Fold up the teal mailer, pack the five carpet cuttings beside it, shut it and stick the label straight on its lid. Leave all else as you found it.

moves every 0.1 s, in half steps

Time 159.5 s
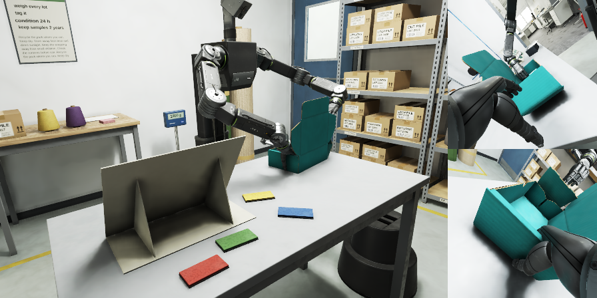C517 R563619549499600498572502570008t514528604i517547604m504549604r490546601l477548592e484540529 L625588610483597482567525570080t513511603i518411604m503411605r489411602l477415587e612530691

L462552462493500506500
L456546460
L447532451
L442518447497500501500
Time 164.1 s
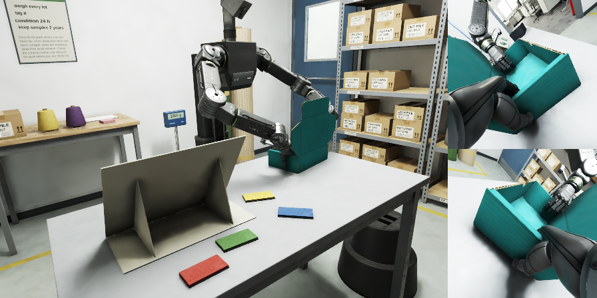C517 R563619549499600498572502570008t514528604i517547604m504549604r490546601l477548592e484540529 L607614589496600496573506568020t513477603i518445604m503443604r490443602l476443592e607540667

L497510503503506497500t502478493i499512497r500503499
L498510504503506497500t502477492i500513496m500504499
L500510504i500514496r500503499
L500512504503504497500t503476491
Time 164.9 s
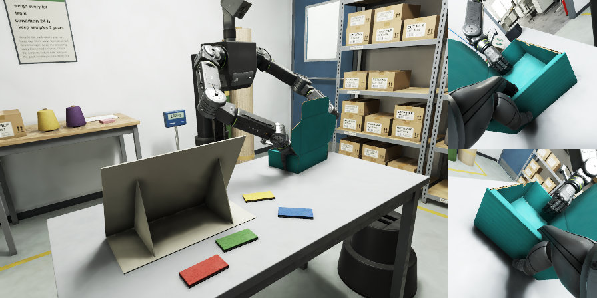C517 R563619549499600498572502570008t514528604i517547604m504550604r489546601l477548592e484540529 L607614589498600498576503565019t513475603i516444604m504443604r489444602l476444592e608540666

L500508504
L500502504
L500498504503502499500t502476490i501517494m500506498
L501496503e507490499
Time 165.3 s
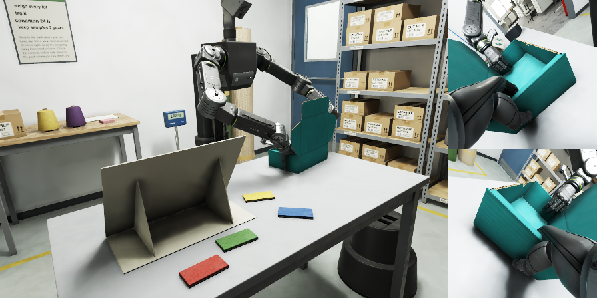C517 R563619549499600498572502570008t514528604i517547604m504550604r489546601l477548592e484540529 L608614589498600498576503565018t513474603i517444605m504443604r489444601l476444592e608539666

L501496503
L501496503
hold
hold
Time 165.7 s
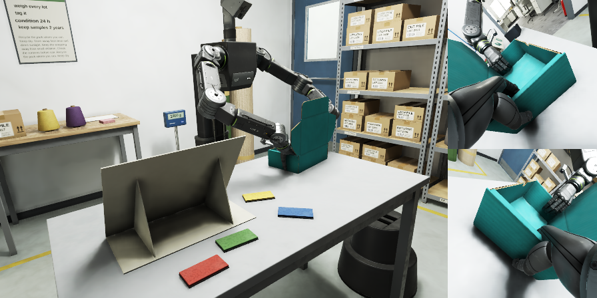C517 R563619549499600498572502570008t514528604i517547604m504550604r489546601l477548592e484540529 L608613589499600498577502564018t514474603i518444605m504443604r489444601l476444592e609538666

hold
L494504498t501482494i499513496m500505498
L489510495t500494498i500505499m500502499r500501500
L489518495t500501500i500499500m500499500r500499500l500499500
L491526496i501498500m500498500r500498500l500498500
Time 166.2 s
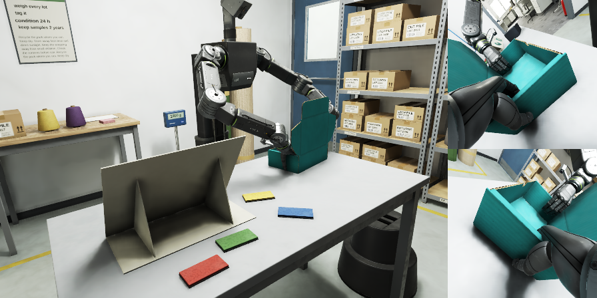C517 R563619549499600498572502570008t514528604i517547604m504550604r489546601l477548592e484540529 L607614589499600499577502564020t513477604i517444605m504444604r489445601l476444592e608539666

L493534497t500500499i500497500m500497500r500497500l500497500
L495534496m500498500
hold
L498514499t501496500m500499501
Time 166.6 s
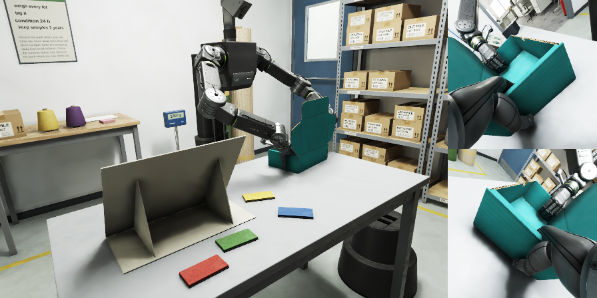C517 R563619549499600498572502570008t514528604i517547604m504550604r489546601l477548592e484540529 L606619589498600499577502564027t513481603i518440605m504441604r489442601l476442592e606541664

Lt500497500i500500501m500498501r500502501l500501500
Lt500492500i500503500m500500501
Lt500487498i500507499m500503500r500501500
Lr500502499
Rt500512496i500496499 Lt501486496m500503499r500503499
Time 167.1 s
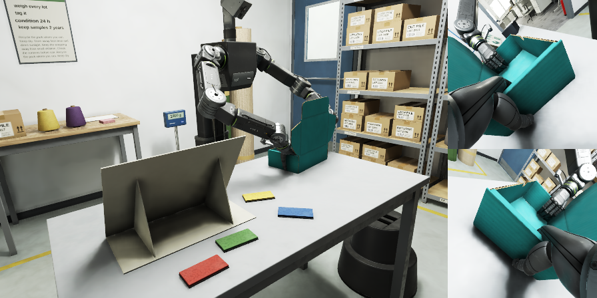C517 R563619549499600498572502570008t514528604i517547604m504550604r489546601l477548592e484540529 L606619589499600499577502564027t513479604i518440605m504440605r489442602l476442592e606542663

Rt501522491i500491497m500497499r500498500 L500504500t502477492i500512497m500505498
Rt502529486i499487495m500495498r500497499l500499499 L502502501t503471488i499516495m500507497r501504499
L503502503m500507498
Rt503530485i499487494m500496498r501496499l500498499 L505502504t503471488i499517495m500508498r501505499l501501500
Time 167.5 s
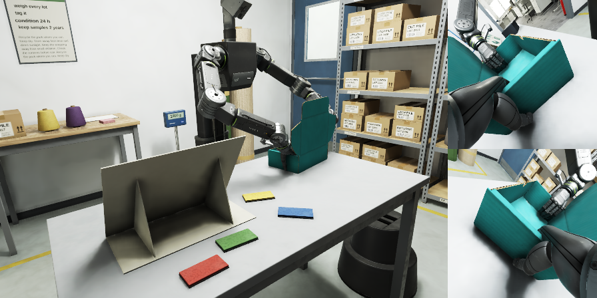C517 R563619549498600498572503570004t514530604i516546604m504547603r489546602l477547591e484540529 L607619589499600499577502564021t513476603i517443604m503442604r490443601l476442592e606542664

Rl501499500 L505500504r500504499
Rt503529485 Lr500504499
L504498502
L504496502t503473489i500516495m500507498l500503500
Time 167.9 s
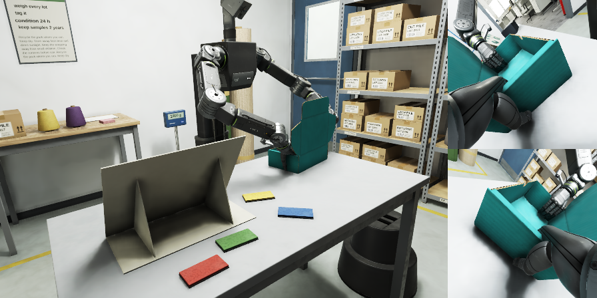C517 R563619549498600498571503570004t514530604i516546603m504547603r490546602l477546591e484540529 L607619590499600499577501564016t513473603i517444604m503444604r490445601l477443592e606541664

L504496502
Ri501487495m500497499r500495498 L503494503
L503494503499498502500t503474488i500516494m500507498r500504499l500502500
L503494503
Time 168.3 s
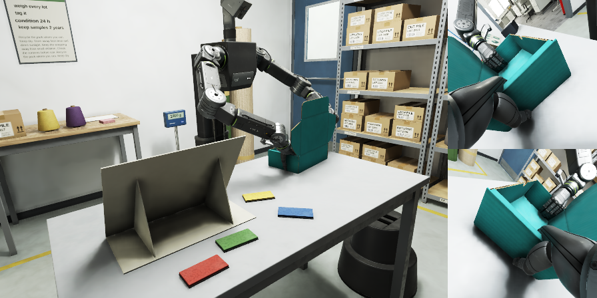C517 R563619549499600498571502570004t514530604i517546604m503547603r489546602l478546591e484540529 L608619590500600499577501564012t513471603i518446604m503446604r490446601l477447592e606541664

Lt503474488i499517494m501508498l500502500
R496512498502500501500
hold
hold
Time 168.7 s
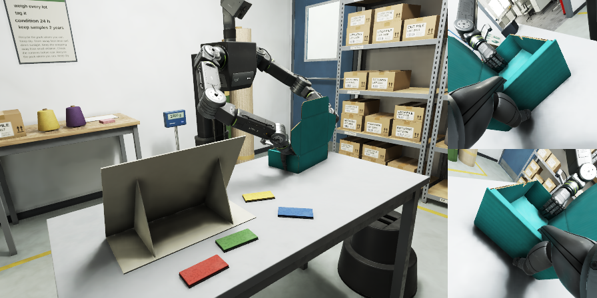C517 R563619549499600498571502570004t514530604i517546604m503547603r489546602l478546591e484540529 L608618590500600499577501564010t513470603i517447604m504447605r490448601l477448592e607541665

hold
hold
L504502502494498508500t503477490i500514495m500506498r500502500l500501500
L504508502490498513500t503480491i500512496m500505498
L503512503487498516500t502482493i500511497
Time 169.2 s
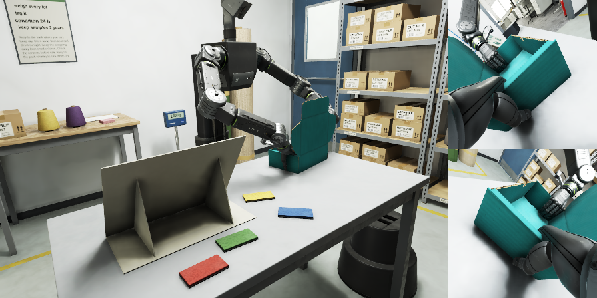C517 R563619549499600498571502570004t514530604i517546604m503547603r489546602l478546591e484540529 L608619590497600497577505564010t513471603i517448605m504448605r489448601l477449592e606542664

L501512503487498516500t502483493i500510497m500504499
L501514503492498508500i500508497m500502499
L501514503500498500500t502482493
L501516503507498494500i500506498
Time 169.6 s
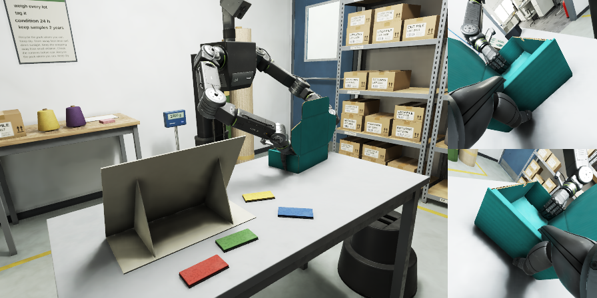C517 R563619549499600498571502570004t514530604i517546604m503547603r489546602l478546591e485540529 L608619590496600495576507564011t513473604i517449604m504449604r490449601l477449592e605543664

L499516502512498492500t502482494i500506498
L499516502514500488500
L497518501514500487500t501484495r500500501
L496518500517500486500e505486483
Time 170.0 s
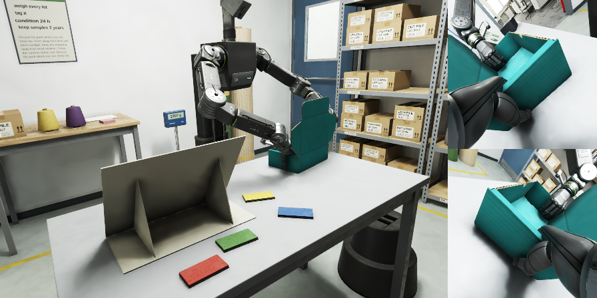C517 R563619549499600498571502570004t514530604i517546604m503547603r489546602l478546591e485540529 L608619590503600501576498565011t513472604i517448604m504448604r489448602l477449592e606541664

L496518500518500484500t501485494r500501500
hold
Lr500502499
L500518504504500495500
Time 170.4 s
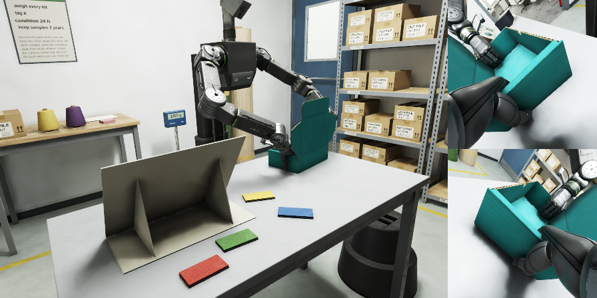C517 R563619549499600498571502570004t514530604i517546604m503547603r489546602l478546591e485540529 L608619589507600506576490564011t513472604i517449604m504448604r489449601l477449592e607539662

hold
hold
hold
L503514503498500504500t502481492i500508498m500503499l500501500
L505508504491502511500t503472487i500512496m500505498r501502499
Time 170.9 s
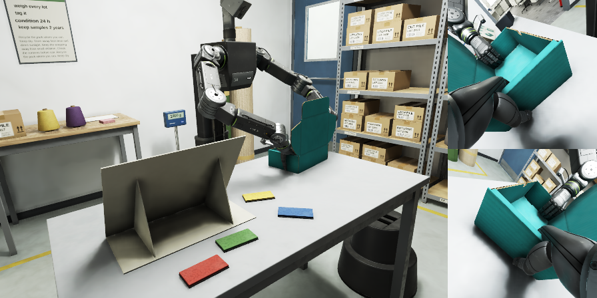C517 R563619549499600498571502570004t514530604i517546604m503547603r489546602l478546591e485540529 L608619589506600505576492564010t513472604i517449604m504449604r489449601l477450592e607539662

L506502507487502516500t503472486i500513496r501503499
L506498507483502519500t503472486m500505498
L506496507482500523500i499513495m500506498l500501499
L506496507481498524500
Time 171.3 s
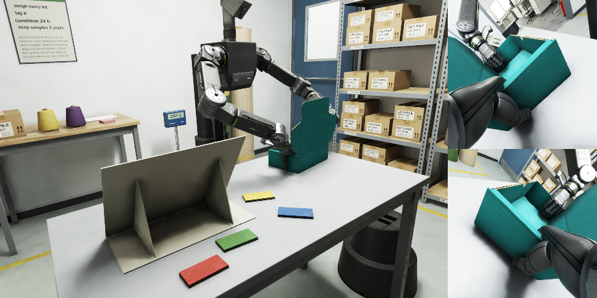C517 R563619549499600498571502570004t514530604i517546604m503547603r489546602l478546591e484540529 L608619590497600497577505563007t513470603i518451604m504451604r490451601l477451591e606541664

L506496507478498526500i499513495
L508498508479498524500m500504498
L508498508485498520500t503472486
L508500508489498515500t503470485i499510495m500502499
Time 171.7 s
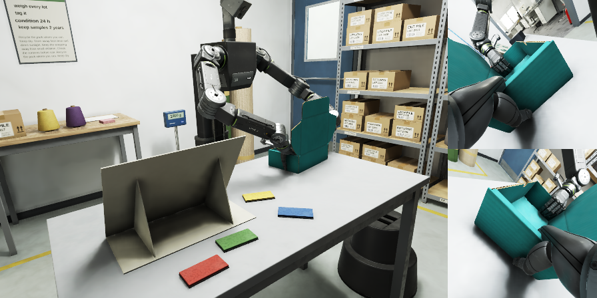C517 R563619549499600498571502570004t514531604i517546604m503547604r489546602l478546591e484540529 L608618590488599489576516563007t514472604i518453604m504452603r490452601l476451591e604544664

hold
hold
R496512498 L505504509i499510496
Lt503469485i499514495m500505499
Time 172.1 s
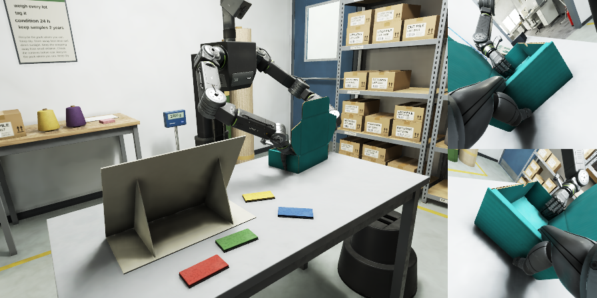C517 R563619549499600498571502570004t514530604i517546604m503547604r489546602l478546591e485540529 L609618590486598488576519563007t514470604i517451604m504450604r490450601l476450591e604544664

Lt503471485i499515494m500507498r500502499
Li499516493l501502500
L502506505498498504500
L501508503503498497500
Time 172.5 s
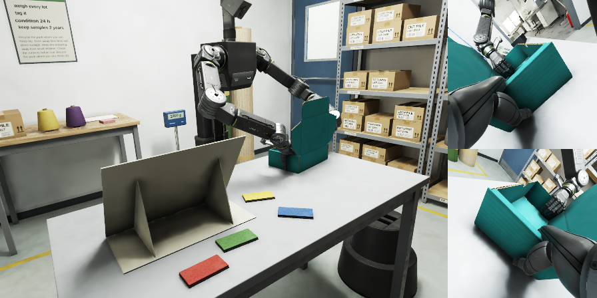C517 R563619549499600498571502570004t514530604i517546604m503547604r489546602l478546591e485540529 L609618590485598488576519562006t513470604i515451605m503451605r490450601l476450592e604544664

L499512502509498489500
L498516499514498482500
L496520498518498479500
L496522498518498479500
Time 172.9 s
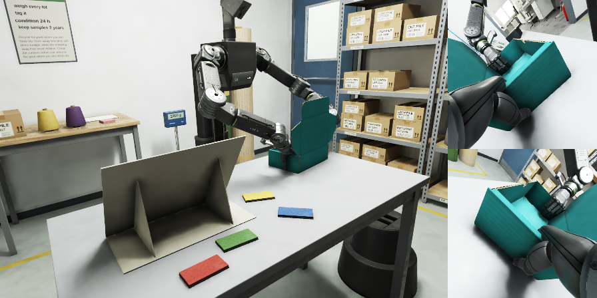C517 R563619549499600498571502570004t514530604i517546604m503547604r489546602l478546591e485540529 L609618590495600495577507563004t513469603i515452604m503451604r490451601l477451592e605542664

L498522499517498481500
L496520498516498483500e505488487
L494520498516498483500e505488483
L494522498515500485500
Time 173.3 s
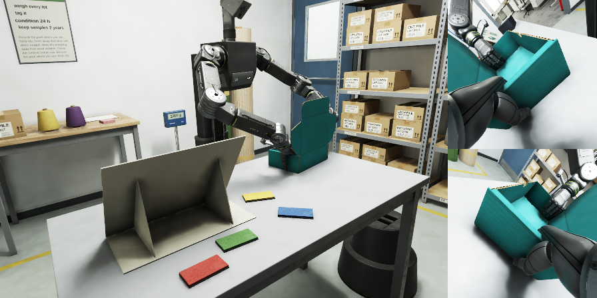C517 R563619549499600498571502570004t514530604i517546604m503547603r489546602l478546591e485540529 L609619590505600503577494564003t513468603i515452604m503452604r490451600l477451591e607540663

L495522496513500484500
L496522498i502514495
hold
L497520501503500497500
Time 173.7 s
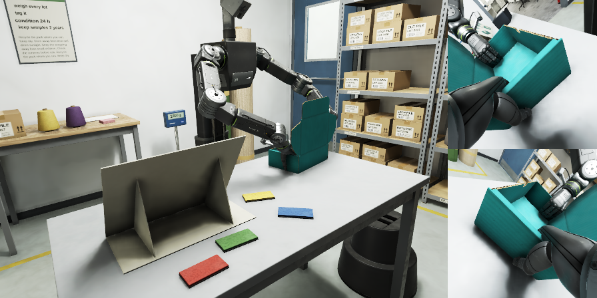C517 R563619549499600498571502570004t514530604i517546604m503547603r489546602l478546591e485540529 L609619589510599507576488564003t515469603i518453604m503452604r490452600l477451591e608538661

hold
hold
hold
R496508498t501522491i500490496r501497499 L497514503500500504500t501478490i499510496m500504498
R498502499503502499500t500508498i500496499m500499500r500499500 L495506502496500509500t500492498i500503499m500501500
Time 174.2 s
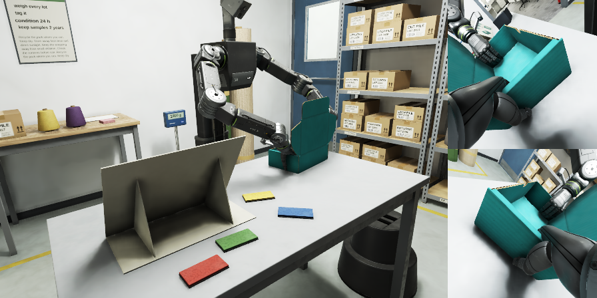C517 R563619549499600498571502570004t514530604i517546604m503547604r489546602l478546591e485540529 L609619590509599507576489564004t515469603i518453604m503452604r490452600l477451591e608538661

R498498499t500499500i500501500m500501500r500501500l500501500 L495500502492500514500t500501500i500499500m500499500r500499500l500499500
R498490499503504497500t500499500m500502500r500501500l500502500 L496490500489500515500t500501500m500498500r500498500l500498500
R498478499504504495500t500499499i500502500m500502500r500502500l500503500 L496476500487498514500t500501499i500498500m500497500r500497500l500497500
R497466501505506493500t500499499i500502500m500503500r500503500l500503500 L497462501488496512500t500501499i500498500m500497500r500497500l500497500
